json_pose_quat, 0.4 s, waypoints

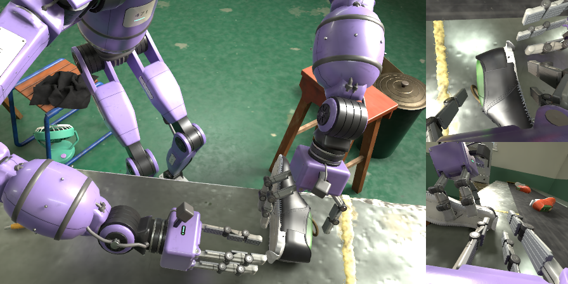R 720 -154 64, 65 73 -21, 74 -67 -3, 36. L 723 -34 39, 13 -42 -90, -67 -70 23, 128. Camera 919 -399 730, -52 40 -75, 61 79 0
{"right": {"position": [0.720, -0.154, 0.064], "rotation": [0.267, -0.715, -0.305, -0.570], "gripper": 0.036}, "left": {"position": [0.723, -0.034, 0.039], "rotation": [0.178, 0.912, -0.342, 0.141], "gripper": 0.128}}

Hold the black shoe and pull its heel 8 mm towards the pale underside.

{"right": {"position": [0.720, -0.153, 0.062], "rotation": [0.269, -0.714, -0.307, -0.569]}, "left": {"position": [0.723, -0.035, 0.035], "rotation": [0.176, 0.911, -0.344, 0.142], "gripper": 0.085}}
